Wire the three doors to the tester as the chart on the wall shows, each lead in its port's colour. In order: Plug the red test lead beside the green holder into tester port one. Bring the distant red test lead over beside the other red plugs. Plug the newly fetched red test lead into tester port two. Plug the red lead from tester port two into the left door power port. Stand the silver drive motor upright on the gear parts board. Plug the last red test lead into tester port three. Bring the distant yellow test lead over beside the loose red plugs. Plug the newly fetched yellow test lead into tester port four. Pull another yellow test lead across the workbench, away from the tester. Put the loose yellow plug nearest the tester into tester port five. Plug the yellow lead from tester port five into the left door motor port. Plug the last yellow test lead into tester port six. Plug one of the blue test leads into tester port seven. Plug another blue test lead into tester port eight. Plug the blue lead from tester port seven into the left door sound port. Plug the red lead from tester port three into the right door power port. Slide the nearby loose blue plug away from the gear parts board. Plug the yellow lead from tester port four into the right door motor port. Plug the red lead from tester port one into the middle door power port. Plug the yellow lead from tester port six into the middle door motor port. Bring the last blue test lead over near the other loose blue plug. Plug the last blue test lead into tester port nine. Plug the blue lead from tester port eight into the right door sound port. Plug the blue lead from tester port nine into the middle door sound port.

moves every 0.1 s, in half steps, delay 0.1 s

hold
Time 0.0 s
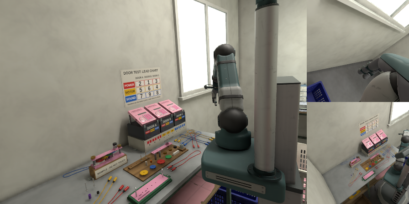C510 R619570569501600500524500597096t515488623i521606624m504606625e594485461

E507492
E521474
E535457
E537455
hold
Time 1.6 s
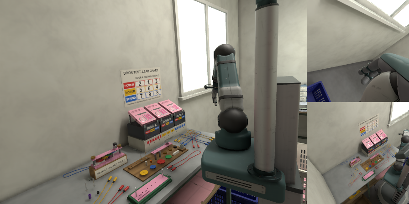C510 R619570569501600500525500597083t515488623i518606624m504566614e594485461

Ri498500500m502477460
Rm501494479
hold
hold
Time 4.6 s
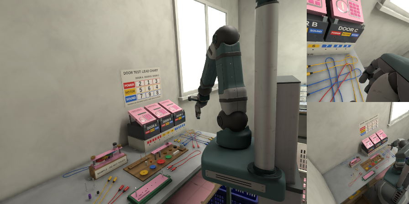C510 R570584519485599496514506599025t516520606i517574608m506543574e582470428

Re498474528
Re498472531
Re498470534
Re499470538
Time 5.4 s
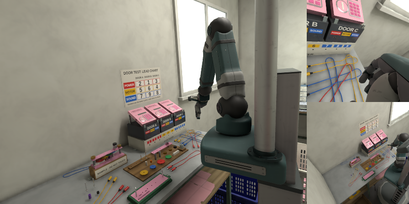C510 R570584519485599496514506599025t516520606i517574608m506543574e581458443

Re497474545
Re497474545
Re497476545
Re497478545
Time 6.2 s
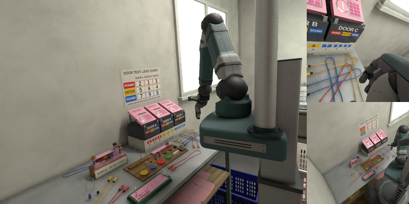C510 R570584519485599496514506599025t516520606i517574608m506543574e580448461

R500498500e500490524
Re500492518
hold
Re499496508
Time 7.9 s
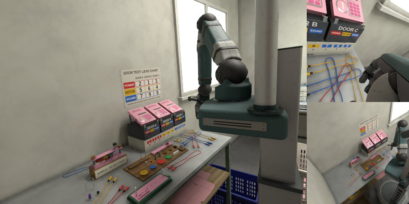C510 R570584519485599496514506599025t516520606i517574608m506543574e579444476

Re498494528
R502498499e498494523
Re500496516
hold
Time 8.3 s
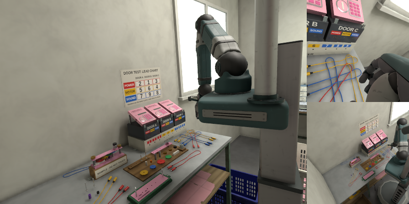C510 R570584519485599496514506599025t516520606i517574608m506543574e579443481

R500500500
hold
hold
hold
R492506488t499492507i498510509
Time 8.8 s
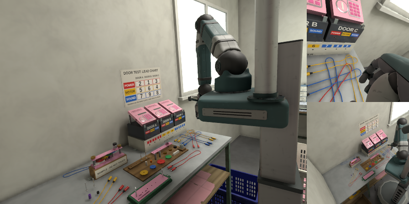C510 R571584519485599496514506599025t516520606i517574608m506543574e579443481

R482514473500498503500t500488514i499512516
R465526448501496504500t499488515
R453536427502492506500i500504506
R442540412495490507500i500502502
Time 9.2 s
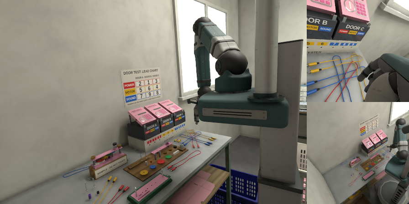C510 R564589510482598496511506599044t515506622i515587624m506543574e574448485

R437542406484488506500
R436542405474484501500t500498500i500501500
R433540402469480498500t500498500
R432538403473478497500
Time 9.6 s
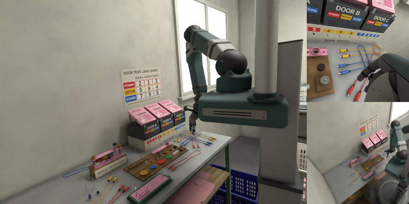C510 R552598489483596479500521598046t515505623i515589624m506543574e560455486

R430538402480476499500
R430540402487474501500
R430542402497472505500
R430550399516468521500
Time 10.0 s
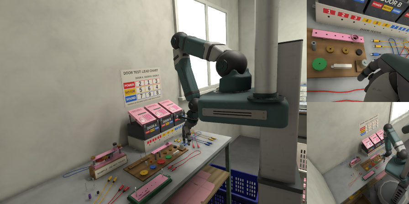C510 R539606469488594467482530594047t515504623i515589624m506543574e539465482

R432554400532466536500
R440556407532466543500
R449556420524470540500
R463546439512478526500
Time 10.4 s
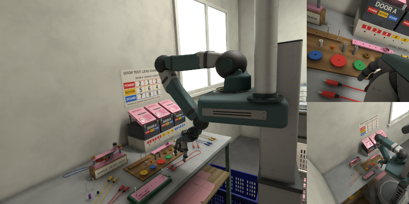C510 R526618451470594481456504590047t515504623i515589624m506543574e515498469

R477530462503486513500
R487514482500494506500
R493504492500498503500
hold
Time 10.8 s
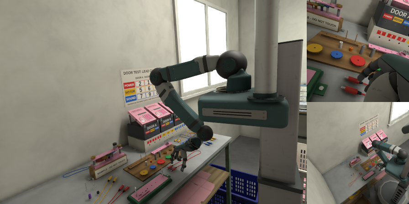C510 R522621446466592480450500586047t515504623i515589624m506543574e511506463

hold
R500500500496498490500
R501502502493494480500
R501508502491490471500
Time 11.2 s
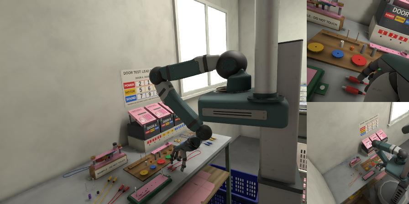C510 R523622446472593478448505585047t515504623i515589624m506543574e510501463

R501512502489490469500
R503518497492492478500
R509522492
R514516485500496497500
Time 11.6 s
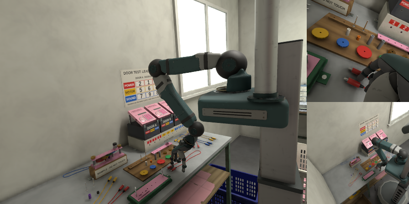C510 R524626445488595472445518582047t515504623i515589624m506543574e510496463

R520506480500496500500
R520504477
R517504480499498498500
hold
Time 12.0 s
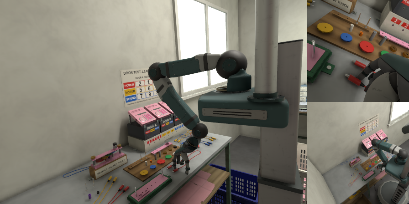C510 R528626442488595472443517581048t515504623i515592624m506543574e509500461

Ri499497501
Ri499496501
Ri499495501
R500502494t500502498i499493495
R500490494t501508492i501486483
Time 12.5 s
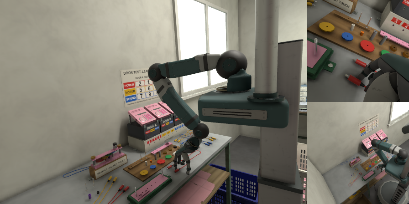C510 R528626441488595472443517580046t515505623i515588623m506543574e509500461

R499480496500504506500t501511484i501489484
R493488498501516526500t501511486i502492490
R490506501503528546500t500509491i501491498
R491514502501528547500t500509497i501489500
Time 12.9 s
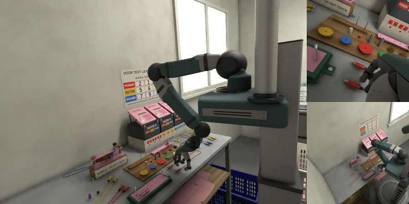C510 R526624441470592475450508586025t516518607i517573608m506543574e509508460

R494512500500520537500t501511499i500495500
R497506500500510521500t501506500
R500504500499504508500t500501499i501495498m500500499
Rt500496500i501497500m500501500
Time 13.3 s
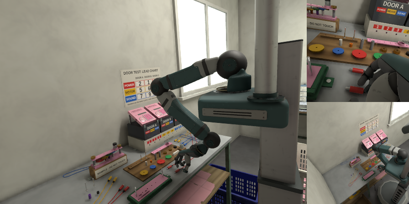C510 R525625441453585478457500591013t517527606i517567608m506543574e511519459

Rt500501500i500498500m500500501
Rt501503500m500500501
R498502504500502500500t501504500
R495510515500504500500t500506498i501493497m500500498
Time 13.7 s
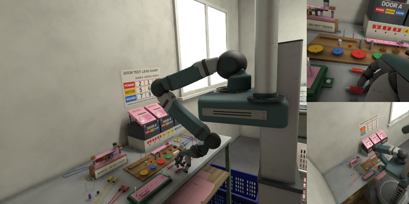C510 R525626441453585478458500591012t517528606i517565608m506543575e511519459

R490520525500506500500t500499500i500499500m500500499
R491530523500506500500t500500501i500501501
R495532515500504500500t500499501m500500501
R498524507
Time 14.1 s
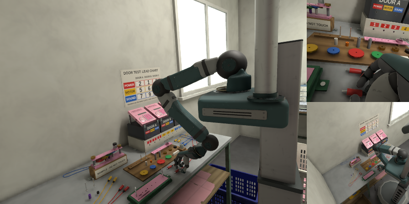C510 R523631446451585480462500592010t517529607i518564608m506543574e513521462

R500514503
hold
hold
Rt498499501i499501501
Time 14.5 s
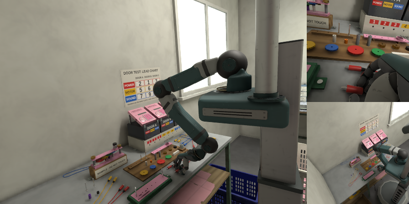C510 R523632446451585481462499592009t519530606i518564607m506543574e513522462

Rt499504501i500496501
R498508501
Ri500496501
R496510501t498503500i500496500
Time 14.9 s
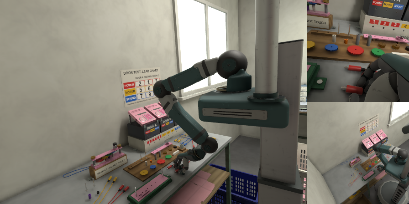C510 R523632446451585481462499592005t519532606i519561607m506543574e513522462

Ri500496501
R494508500t498500501i499501501
R494508500t499500500i499500500
Rt499502499i500498499m500500497
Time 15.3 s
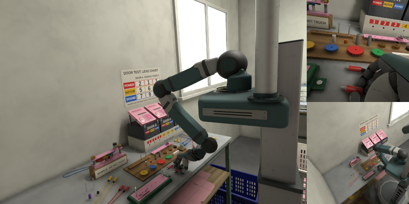C510 R522632446452585480462500592003t519533606i518559606m506543574e513521462

Rt500503499i501497499
Rm500500497
Rt499504499i500496500m500500497
Ri500496500m500500497
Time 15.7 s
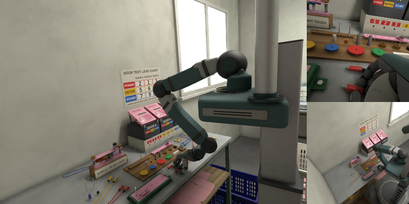C510 R522632446452585480462500592001t519534605i519558606m506543571e513521462

hold
Rt500508497i501493498m500500497
Rt501514493i503487494m500500497
R500502500t501519490i503484491m500500497
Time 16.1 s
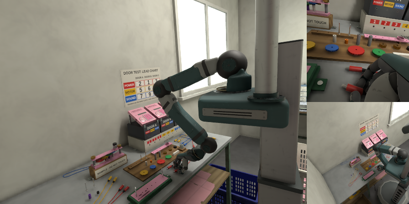C510 R522632446451585480462500592000t519535605i519557606m506543567e513521462

R500490500m500501497
R500476500t501520488i504483490
R500460500t501517490i503485491m500501498
R498452501t500512493i502488494m500501498
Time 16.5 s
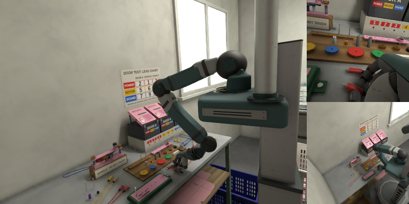C510 R522628446452585480462500592000t519536606i519556607m506545563e512517463

R498452504497504500500t500508496i502492497m500501498
R495452515490512501500
R491446535480526501500t500509495i500492496
R486438554472540501500
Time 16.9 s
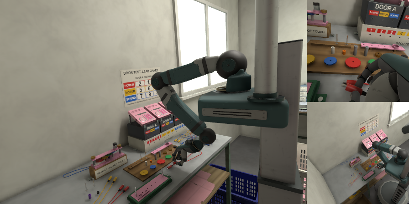C510 R521618448450584479468504594001t519535606i520556607m506545562e513504466

R484432567466548500500
R481434575465550499500t501511494i502490495m500500501
R474448583465550499500t501513492i502488493
R468466589466550500500t502515491i503487492
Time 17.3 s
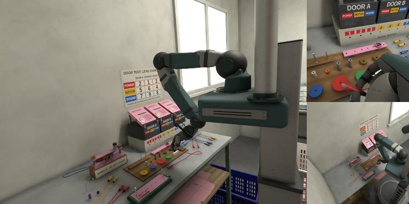C510 R516604465441578478505531595000t519536606i520556607m506545562e522475472

R462484594466550500500t502517489i502485490
R458498595467550499500t502519488i501483489
R455510595466550498500t502520487
R457526588466552498500
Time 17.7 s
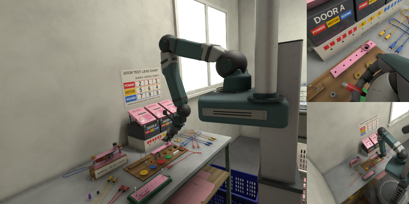C510 R506603484433572482537553577000t519536606i519556607m506546562e529463473

R458554574464556495500i504483489
R460572561465552493500
R464566550475540493500
R469550540485526495500
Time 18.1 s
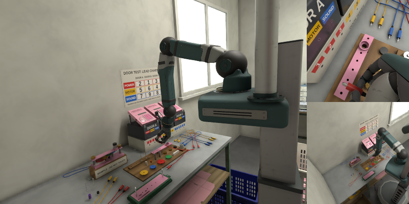C510 R498614496431571490559565548000t519536606i519556607m506546562e527472476

R475534532493512498500
R481520524
R491510514t502518488
Rt502515491i503487492m500500499
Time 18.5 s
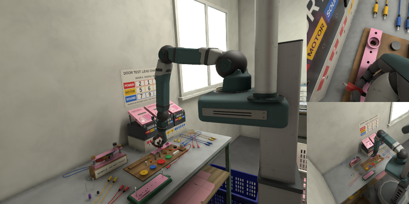C510 R493620502431572492564566539000t519536606i519556607m506546562e525478477

Rt501511494i502490495
Rt500508495i501493496
hold
R498500504500496497500m500500501
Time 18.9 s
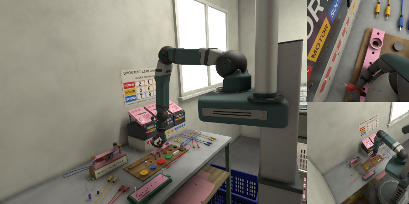C510 R493620502431572492564566540000t519536606i519556607m506546562e525478477

R497502508500492497500
R493506514500484494500
R492508518498480491500
R490506519498482491500
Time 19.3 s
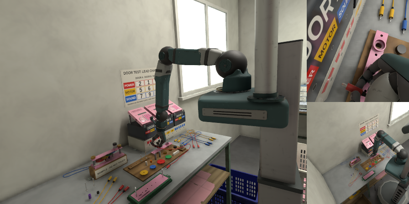C510 R492621504434574486563564545000t519536606i519556607m506546562e526480478

R490504516499486496500
R491504511500492497500
R492504509
R494504508501500502500
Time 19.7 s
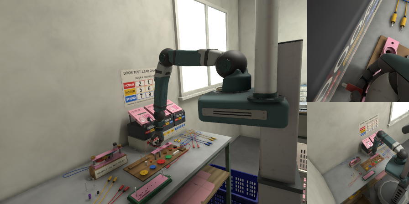C510 R490622507438576480561562549000t519536606i519556607m506546562e526482479

R495502507503500503500
R494502505505500506500
R494502505508500506500
Rt502511494i502490495
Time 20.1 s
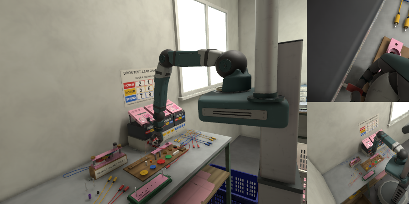C510 R489623508436575482559562552000t518536606i519557607m506546562e526483479

Rt502513493i502488494
R497500503501500502500t503515492i503487493
Rt503517490i502485490
Rt503518489i501482488
